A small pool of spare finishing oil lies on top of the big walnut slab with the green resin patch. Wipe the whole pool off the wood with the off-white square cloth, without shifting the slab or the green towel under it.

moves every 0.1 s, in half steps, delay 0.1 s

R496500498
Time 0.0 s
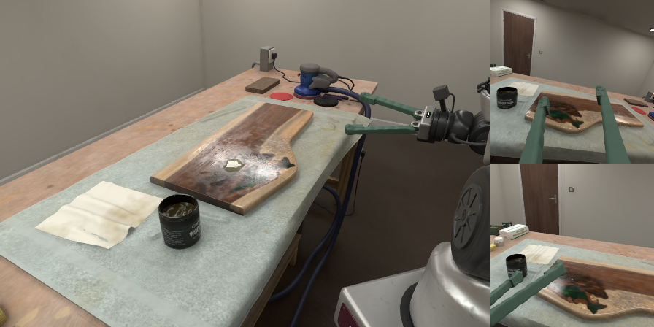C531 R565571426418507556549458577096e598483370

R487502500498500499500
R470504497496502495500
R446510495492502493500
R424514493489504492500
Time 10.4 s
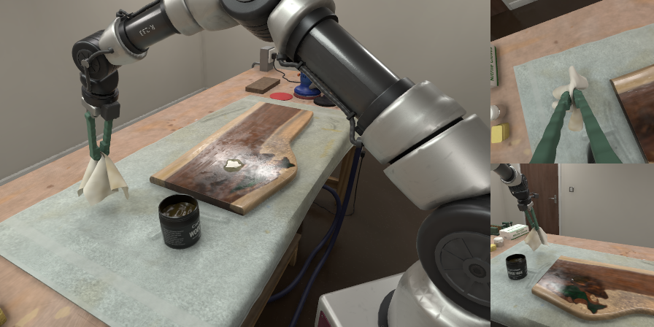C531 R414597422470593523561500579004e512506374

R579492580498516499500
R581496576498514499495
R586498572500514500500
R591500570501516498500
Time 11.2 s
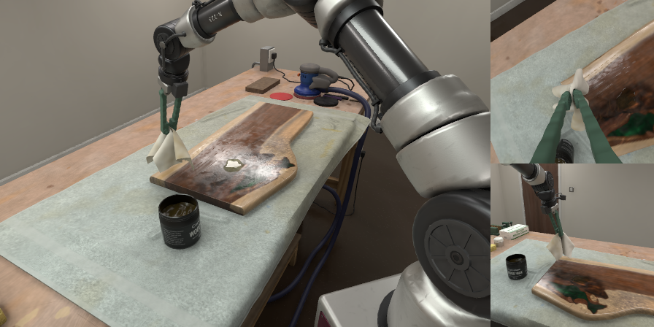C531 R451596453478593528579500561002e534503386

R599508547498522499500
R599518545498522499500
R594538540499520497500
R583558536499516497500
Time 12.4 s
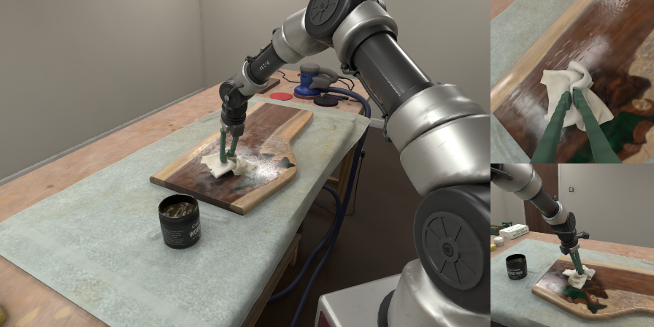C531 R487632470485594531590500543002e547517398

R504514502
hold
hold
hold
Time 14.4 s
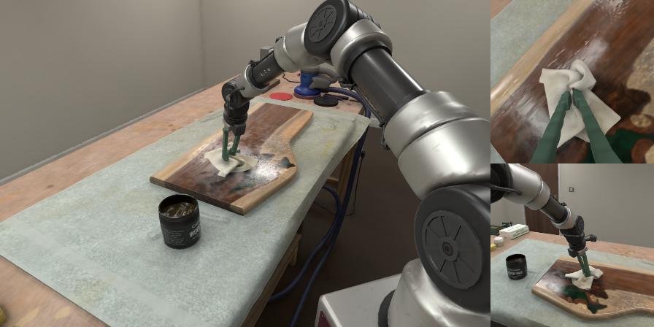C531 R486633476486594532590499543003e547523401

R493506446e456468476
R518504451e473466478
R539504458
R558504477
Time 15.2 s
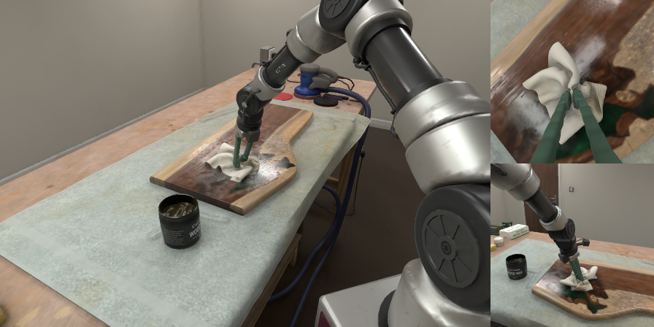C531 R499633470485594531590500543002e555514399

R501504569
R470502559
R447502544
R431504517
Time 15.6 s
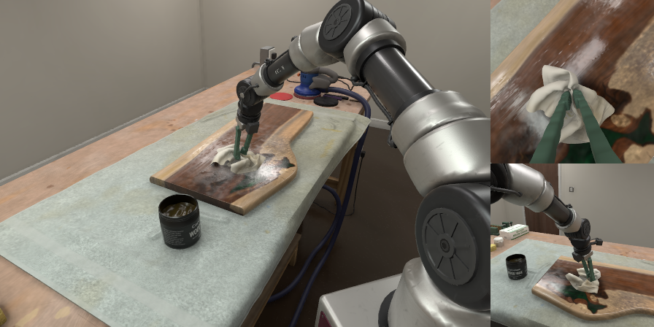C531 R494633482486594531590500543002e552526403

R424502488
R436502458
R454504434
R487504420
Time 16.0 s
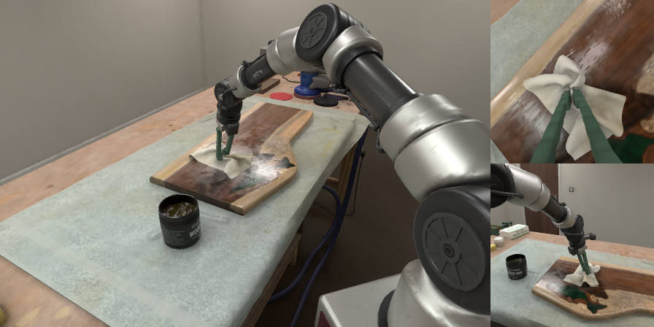C531 R481633475486594532590499543002e543523400

R520504417
R555504432
R581504456
R595504493
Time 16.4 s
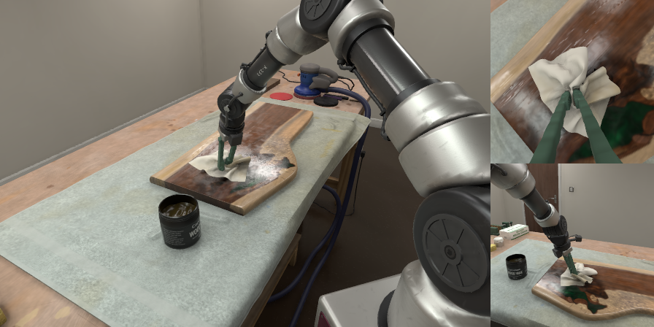C531 R490633461485593532590500543002e547510395

R594504528
R573504563
R546504587
R503504595
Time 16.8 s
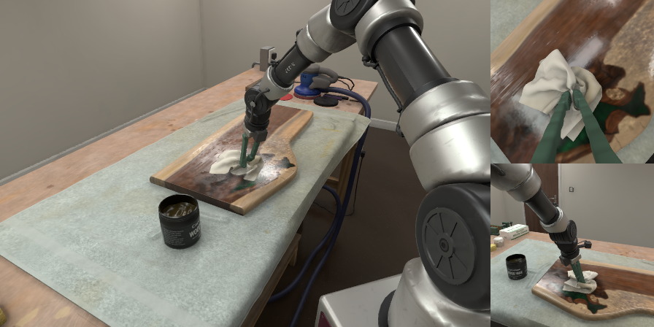C531 R504633470485594531590500543002e558512398

R463504589
R429502564
R409502530
R404502488
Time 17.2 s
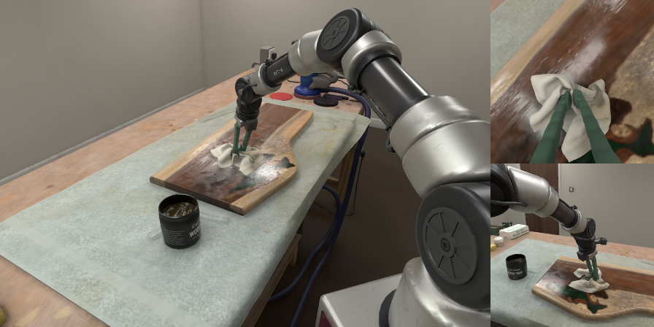C531 R494633486485594530590500543002e555529404

R414504453e412492477
R444504428e431462472
R472504418e451448469
R497504426e465452472
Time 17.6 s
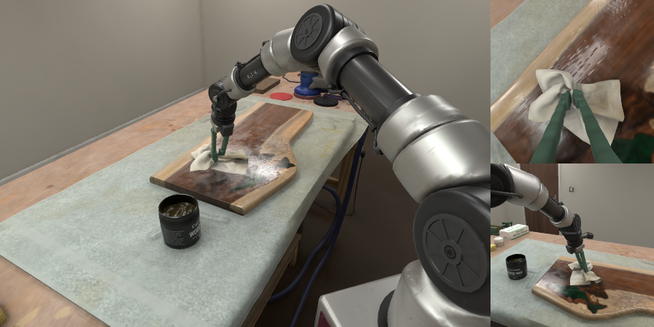C531 R478633473485593532590499543002e541523399

R513504443
R515504469
R509504487
hold
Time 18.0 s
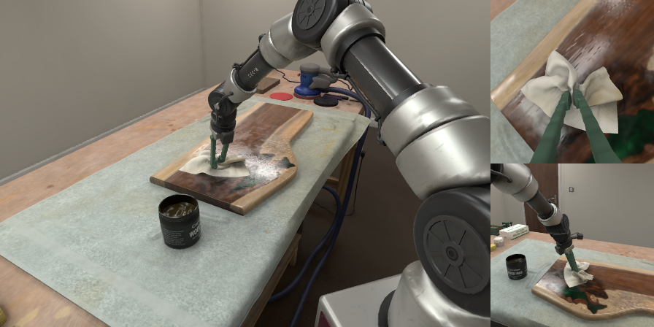C531 R480633466485594532590500543002e542517397

hold
R520504493
R538504489
R555504496
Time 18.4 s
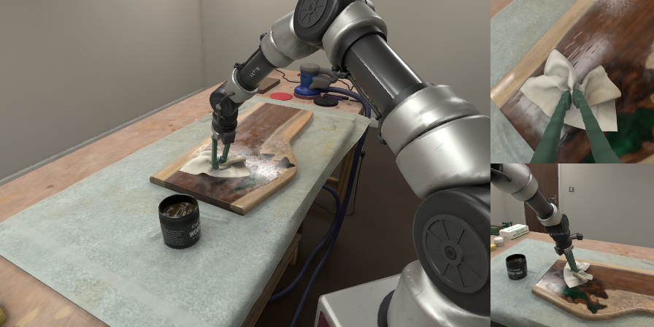C531 R481633465485594532590500543002e542516397

R563504505
R566504518
R562504529
R558504536
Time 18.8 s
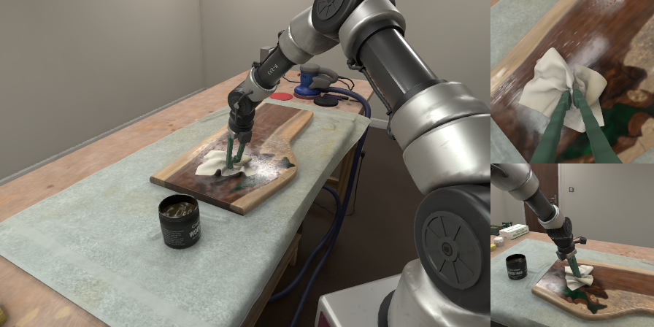C531 R495633467485594531590500543002e552514398

R555504541
R547504548
R533504552
R504504550
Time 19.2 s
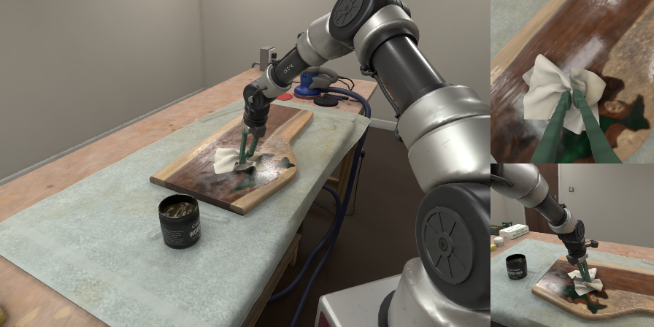C531 R503633476485594531590500543002e559518401

R478504540
R455504519
R444504499
R441504484
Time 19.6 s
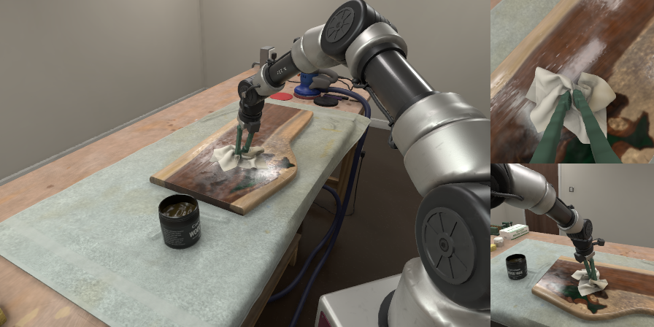C531 R495633482486594531590500543002e554526403

R444504474
R446504466
R450504459
R452504454
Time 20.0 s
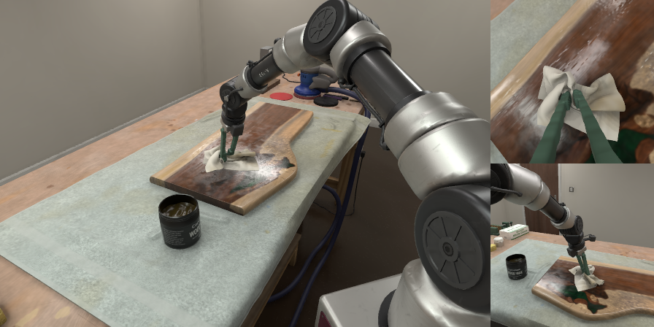C531 R485633476486594532590499543002e548524401

R453500452
R461480458
R467454468
R470422479
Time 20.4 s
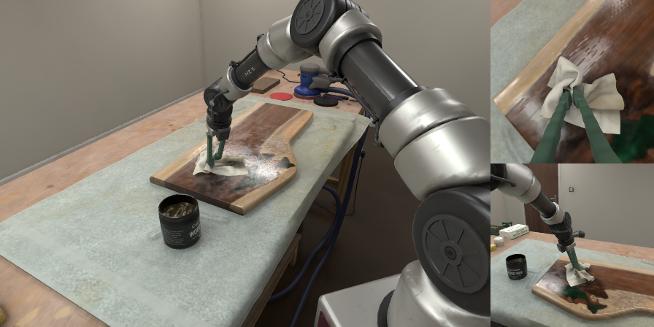C531 R475628467485594532590500543002e541517397

R475404484
R468402483
R460406481
R445418475500494500500
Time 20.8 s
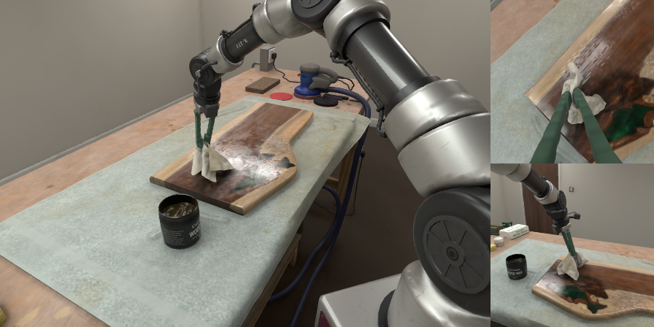C531 R467608463485594531590500543002e539507391

R433428468500486500500
R423448462502476501500
R415464460501470503500
R416480461501472503500e431528485
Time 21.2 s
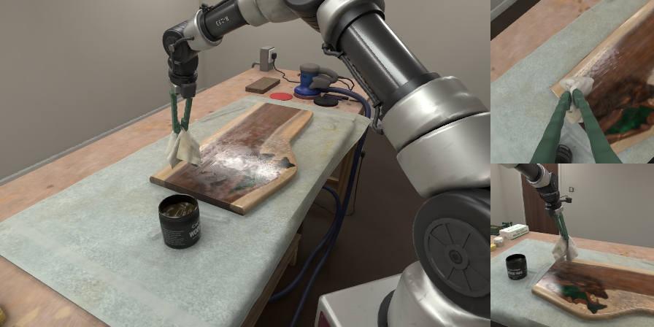C531 R453597456481594530584499554002e535505388

R425492466501476503500
R444498474502482501500
R467498484502488501500
R488498493501494503500
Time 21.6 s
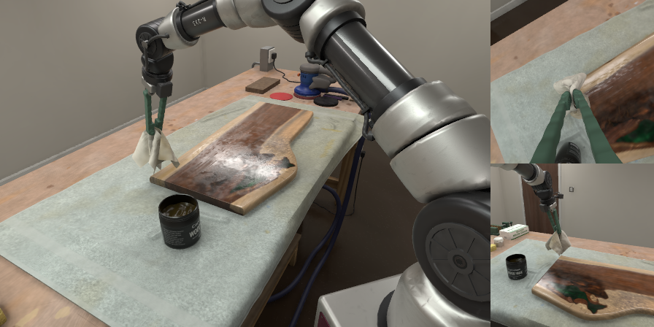C531 R437595449476593527574499567002e527508386

R499498497
R503498499
hold
hold
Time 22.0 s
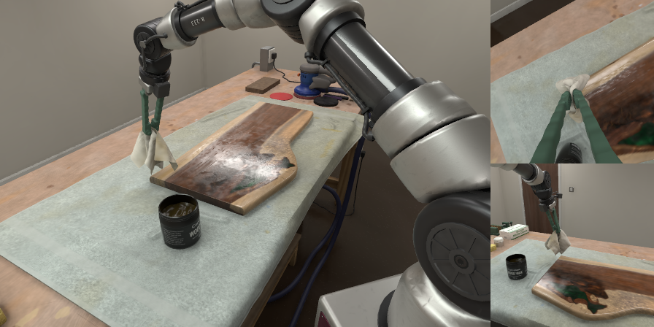C531 R436595449475593527573500568002e527508386

hold
hold
hold
hold
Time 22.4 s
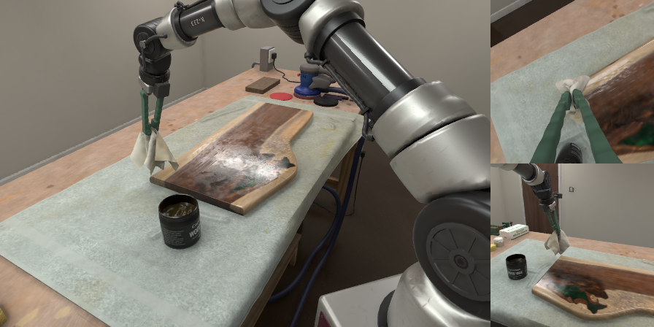C531 R436595449475593527573500568002e527508386

hold
hold
hold
hold
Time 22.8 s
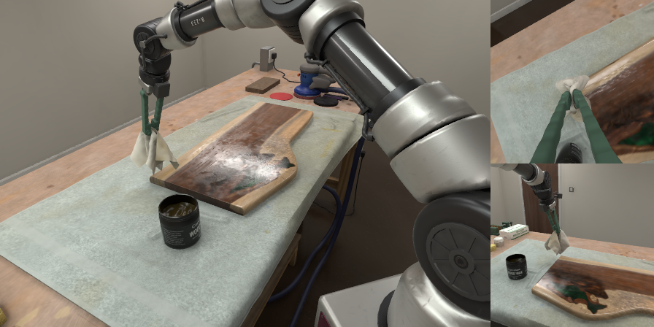C531 R436595449475593527573500568002e527508386

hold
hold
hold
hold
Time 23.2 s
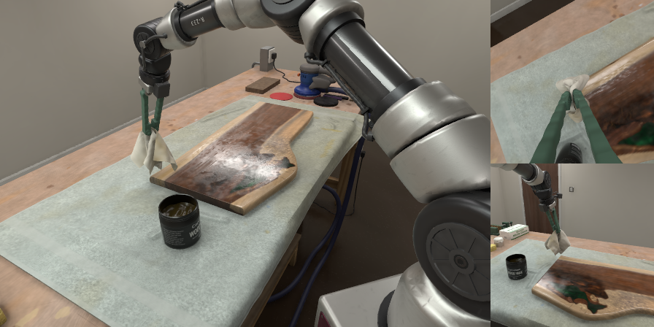C531 R436595449475593527573500568002e527508386

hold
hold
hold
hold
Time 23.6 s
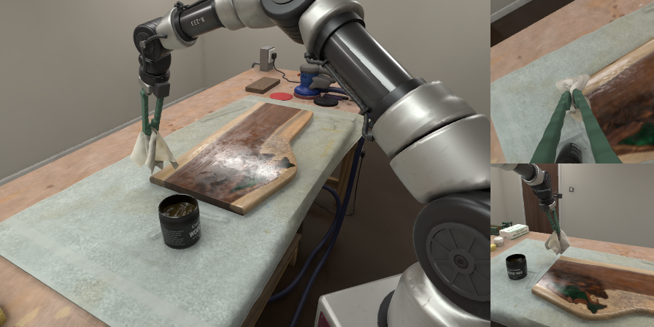C531 R436595449475593527573500568002e527508386

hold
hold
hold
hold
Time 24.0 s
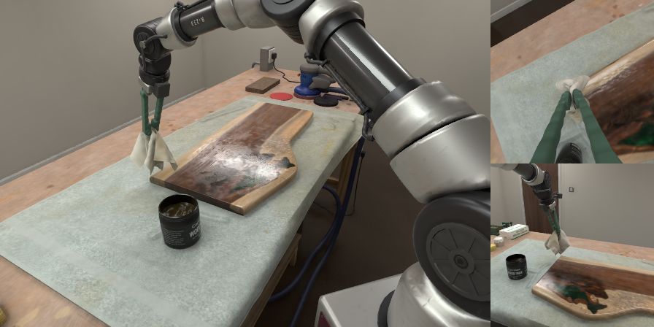C531 R436595449475593527573500568002e527508386

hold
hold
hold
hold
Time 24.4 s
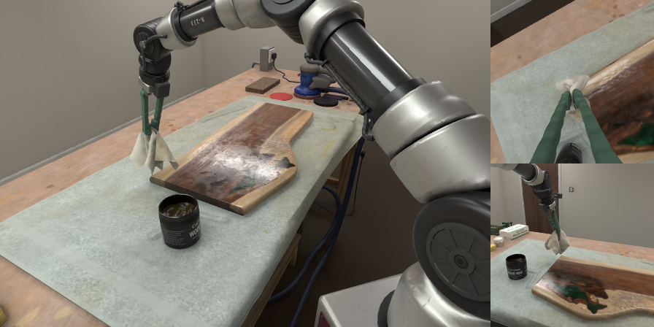C531 R436595449475593527573500568002e527508386

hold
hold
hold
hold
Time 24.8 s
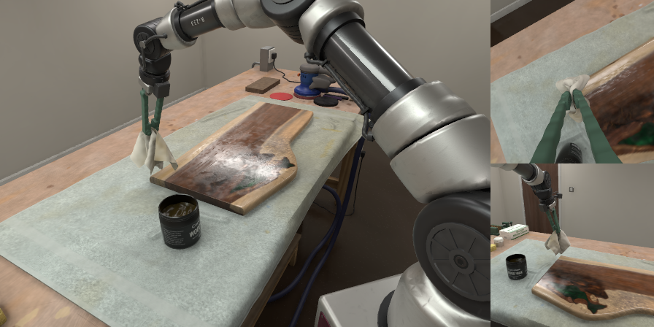C531 R436595449475593527573500568002e527508386

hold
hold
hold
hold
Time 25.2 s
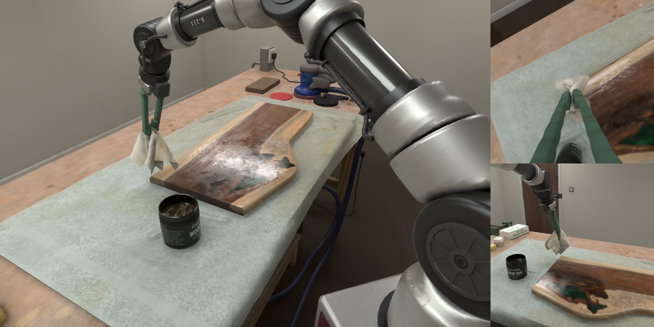C531 R436595449475593527573500568002e527508386

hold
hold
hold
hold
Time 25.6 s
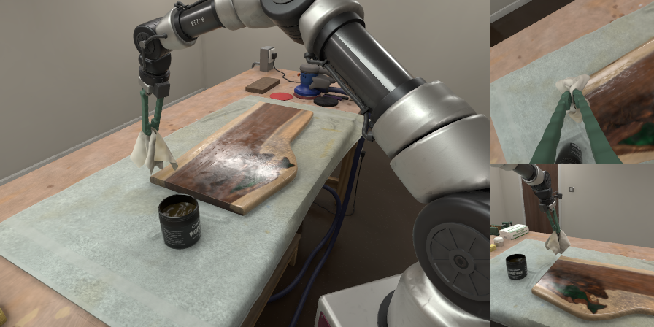C531 R436595449475593527573500568002e527508386

R492500489500496500500
R479500475500494500500
R463502459500492500500
R451500448500488500500
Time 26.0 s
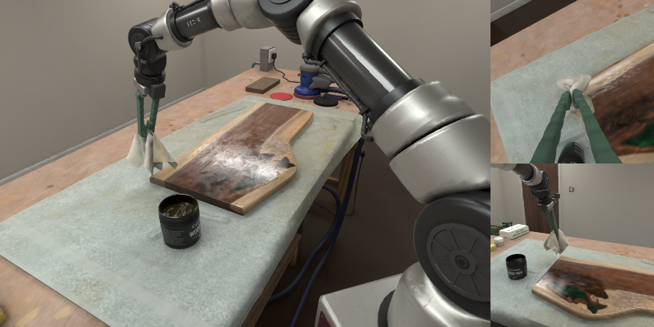C531 R431595444474593526571500571002e524508385

R440502438502486501500
R436504433501486503500
R435514431501484503500
R438526434499482502500
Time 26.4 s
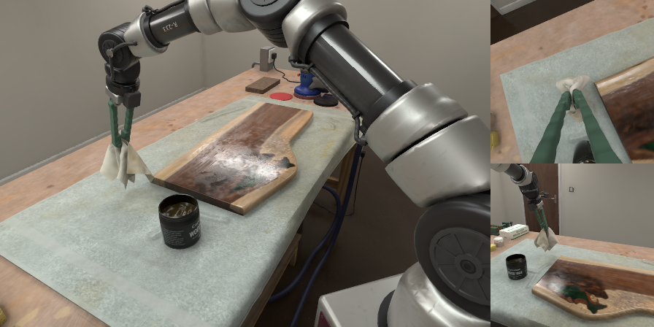C531 R419596431471593524564500577002e519509381

R446546441499486502500
R456562451500490500500
R470580463502494501500
R481588476
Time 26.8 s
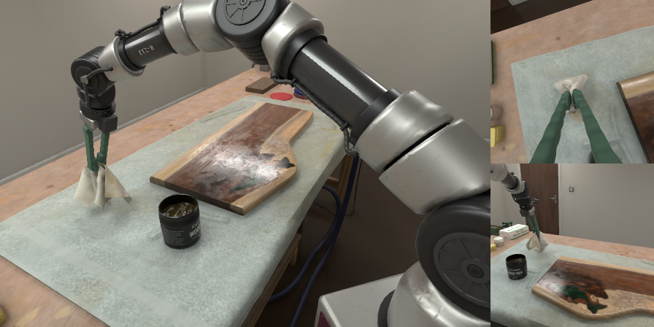C531 R407610418469593521556500583002e508517378

R491592488
R497588494
R500574496
R502558496
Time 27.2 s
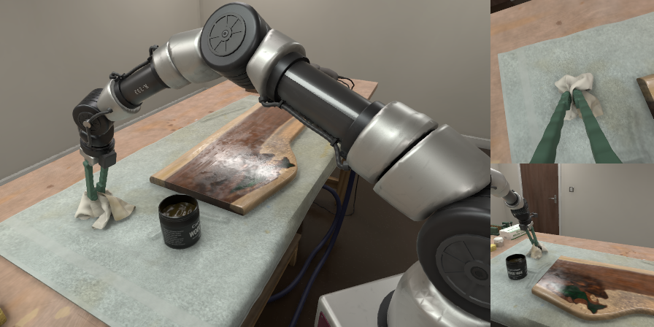C531 R405628416469593521556500583002e504524379

R504542500
R504528500
R504514500
hold
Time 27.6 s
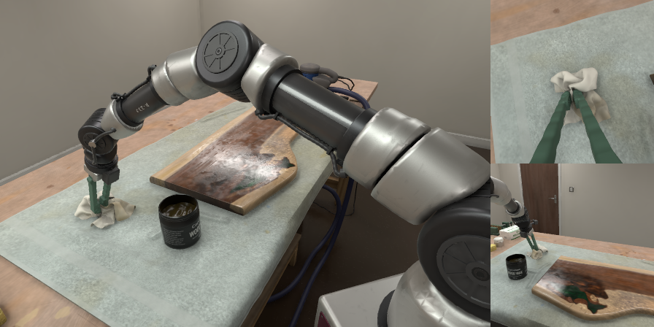C531 R405636416469593521556500583002e502530379

hold
hold
hold
R503498499500500500521
